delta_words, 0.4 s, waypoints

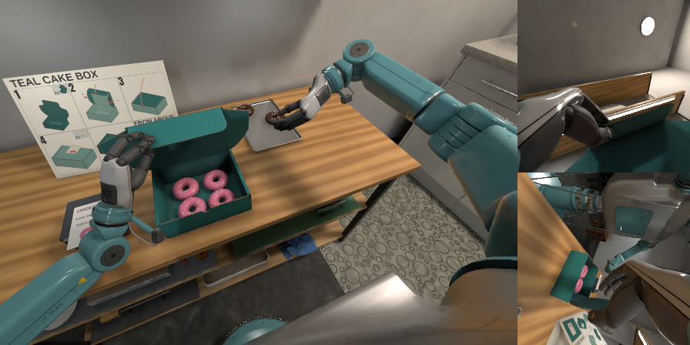R 58 334 460, -78 57 26, -31 0 -95, 40, tips 15 19 124, 21 75 125, 4 74 126. L -225 288 314, 29 -5 96, -2 100 6, 0, tips 14 -38 124, 19 -51 126, 3 -53 126. Base. Camera 536, 0 77 63, 100 0 0

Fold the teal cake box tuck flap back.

R right 0t500500500i500499500m500500500 L left 15 up 12 near 29 tipnear 8 ccw 1 tipleft 5 open 6t500504500i497496499m500497499 B500500500
